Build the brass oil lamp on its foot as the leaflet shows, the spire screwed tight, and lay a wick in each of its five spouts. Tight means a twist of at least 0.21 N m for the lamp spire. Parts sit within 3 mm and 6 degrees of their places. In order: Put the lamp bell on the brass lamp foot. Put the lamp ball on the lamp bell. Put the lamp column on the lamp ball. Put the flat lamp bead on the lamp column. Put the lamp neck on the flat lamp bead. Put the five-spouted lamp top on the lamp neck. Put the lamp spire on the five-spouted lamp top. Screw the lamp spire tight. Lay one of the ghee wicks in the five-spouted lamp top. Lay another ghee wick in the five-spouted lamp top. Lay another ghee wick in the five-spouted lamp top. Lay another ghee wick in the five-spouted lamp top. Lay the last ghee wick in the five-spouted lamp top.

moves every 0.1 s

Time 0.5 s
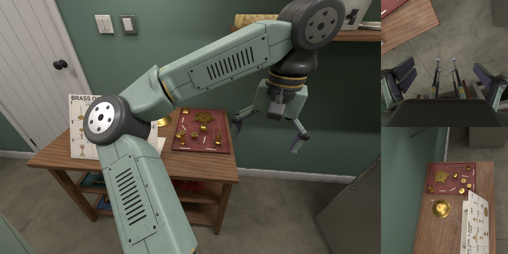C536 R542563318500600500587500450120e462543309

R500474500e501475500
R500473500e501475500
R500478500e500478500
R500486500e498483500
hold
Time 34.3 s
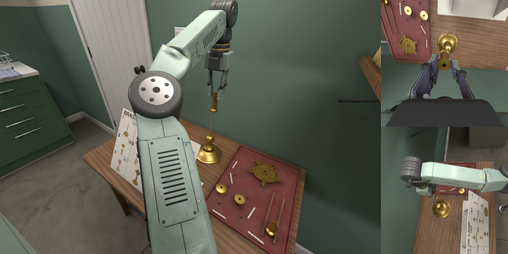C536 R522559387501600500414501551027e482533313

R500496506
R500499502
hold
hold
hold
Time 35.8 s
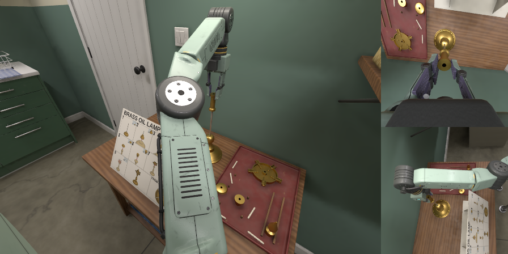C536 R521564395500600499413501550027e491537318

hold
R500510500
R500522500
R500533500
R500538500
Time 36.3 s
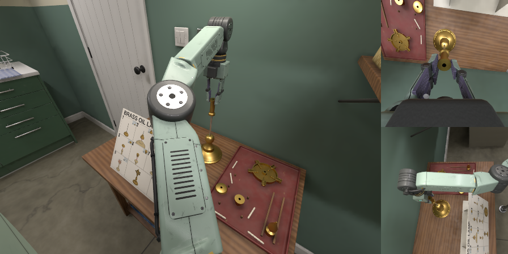C536 R521572395500600499413500550027e486540318

R500540500
R500539500
R500540501
R500537501
R500531501
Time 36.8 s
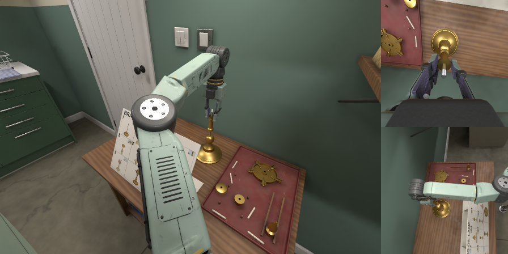C536 R521593395500600499413501550027e477548319

R500523501
R500515501
R500510501500500500518
hold
hold
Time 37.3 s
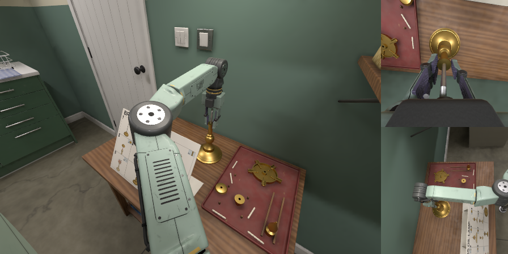C536 R521601395500600499413501550032e474552319

R500500500
hold
hold
hold
hold
R500487500
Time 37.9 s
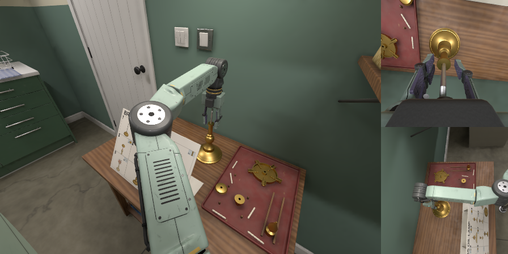C536 R521601395500600499413501550046e475552319

R500473500
R500457500
R500450499
R500446499
R500447497500502500500
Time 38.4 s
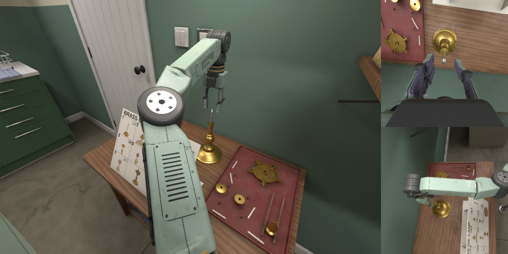C536 R521576395500600499413501550046e482543318

R500454489499506500500
R499463480499511501522
R498484472499516501500
R497505467499519501500
R497522466499519501500
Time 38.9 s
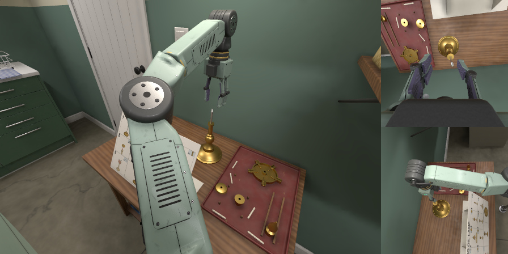C536 R520567382499600498428500570062e477536313

R498529466499519501500
R499531467499519501500
R499532468498519500500
R500534469498519500500
R501535470498519501500
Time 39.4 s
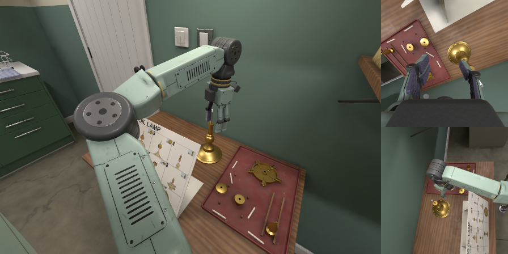C536 R520583365496600498456500590068e459541306

R503535473499519501500
R504537475499519501500
R505538477499519501500
R506539478499519501500
R508541479499520500500
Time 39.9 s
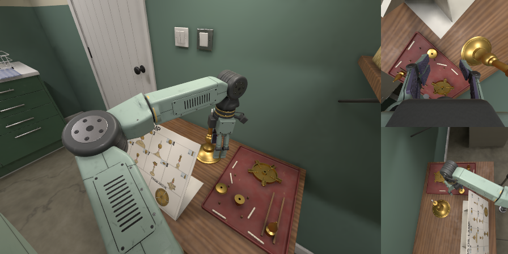C536 R523603353493600499490500599068e451550305

R508541481499519501500
R509542483500519501500
R510543484500519501500
R510542485500518501500
R511541485500518501500
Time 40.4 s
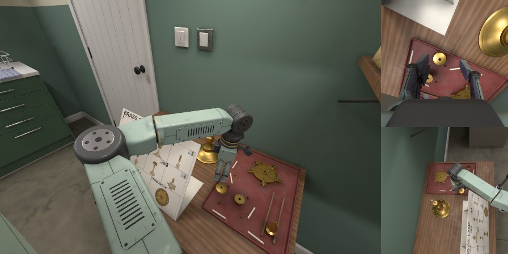C536 R528625344491600502524500597068e450560307

R510537487500517500500
R508531489500514500500
R505520492500509500500
R503512495500505500500
R501505498500502500500
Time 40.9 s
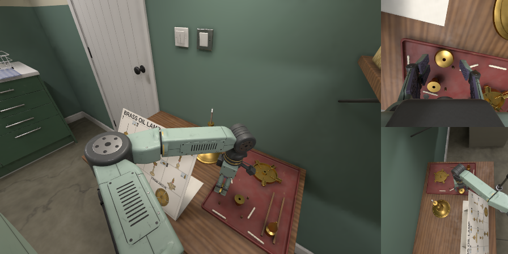C536 R531637340491600504541500591068e451567310

R500502499500501500500
hold
hold
hold
Re503486499
Re505474498
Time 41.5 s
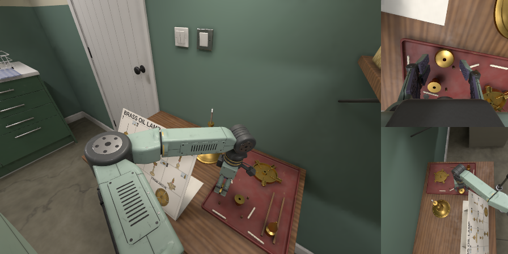C536 R531637340491600504542500591068e451565309

Re507468497
Re508471497
Re506479497
hold
hold
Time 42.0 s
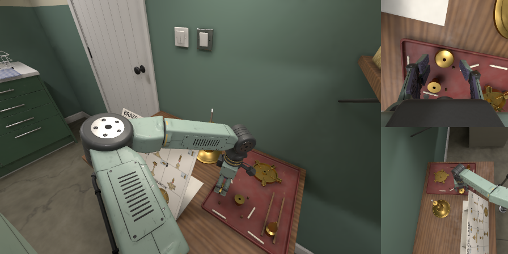C536 R531637340491599504542500591068e454553308

hold
R500510500
R500520500
R501520500
R500513500
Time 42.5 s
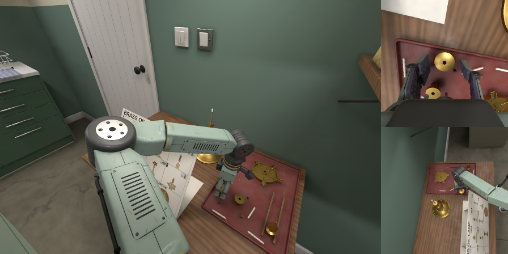C536 R531643340491600504542500591068e454556309

R500506500
hold
hold
R500499500500500500460
R500499500500500500460
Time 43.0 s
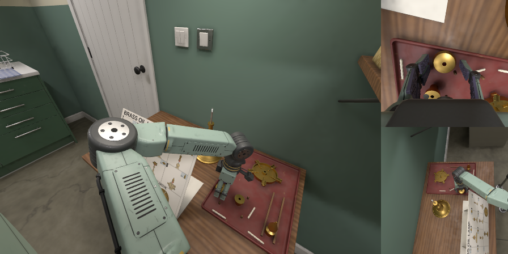C536 R531645340491600504542500591067e454557310

R500500500500500500460
R500500500500500500460
R500500500500500500460
R500500500500500500490
R500500500500500500490
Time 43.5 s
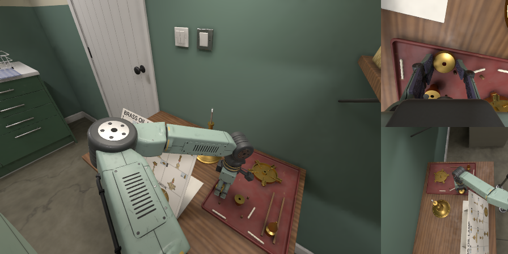C536 R531645340491600504542500591051e454557310

R500500500500500500490
hold
hold
R500488501
R500473501
R499458504
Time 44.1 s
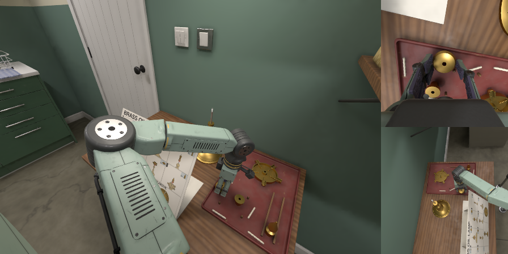C536 R531639340491600504542500591051e454554309

R499450507500501500500e496487492
R499446513500503500500e498495496
R498448518499504500500e501494498
R497451524499504501500
R497454528500505501500
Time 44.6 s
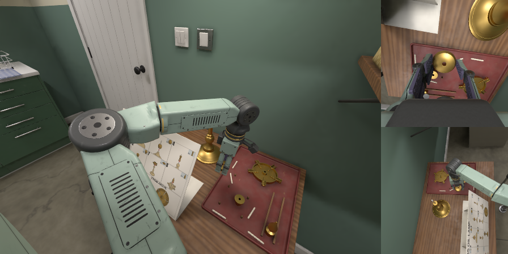C536 R530616346492600504546500589051e454548306

R497456532501506500500
R497457535501506500500
R497458537500506500500
R496460536500506500500
R496459537501507500500
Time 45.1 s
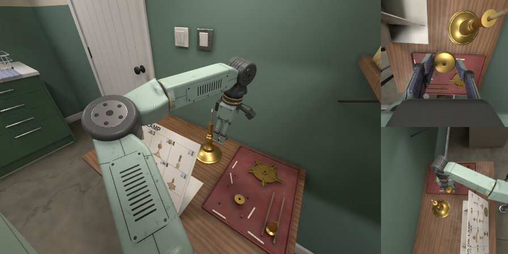C536 R528593363492600504555501584051e461543309

R496460536501507500500
R497464532501506501500
R498470527501504501500
R498481518501503501500
R499488511501502500500
